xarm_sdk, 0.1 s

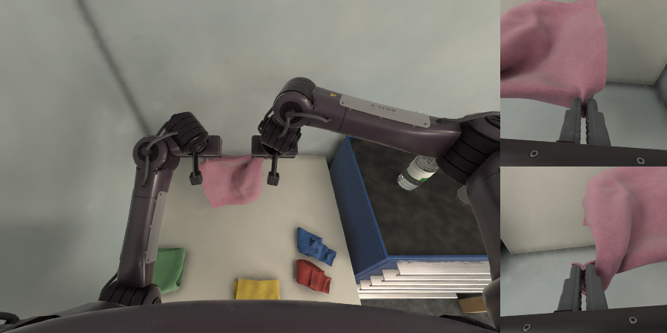R 550 -57 1106, 43 3 -90, 0 100 3, 5. L 551 127 1105, 43 0 -90, 1 100 0, 6. Base. Head 0 54. Camera 130 0 1641, 58 0 -82, 0 -100 0
right.set_servo_cartesian([549.5, -56.8, 1105.6, 178.1, 25.8, 179.2])
right.set_gripper_position(37)
left.set_servo_cartesian([551.1, 127.2, 1104.8, 180.0, 25.7, 179.6])
left.set_gripper_position(44)
base.move(0.0, 0.0, 0.0)
head.move(0.0, 54.4)

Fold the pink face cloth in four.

right.set_servo_cartesian([549.4, -56.6, 1106.0, 178.2, 25.8, 179.2])
right.set_gripper_position(48)
left.set_servo_cartesian([551.0, 127.4, 1105.1, 180.0, 25.7, 179.6])
left.set_gripper_position(56)
base.move(0.1, 0.1, 0.0)
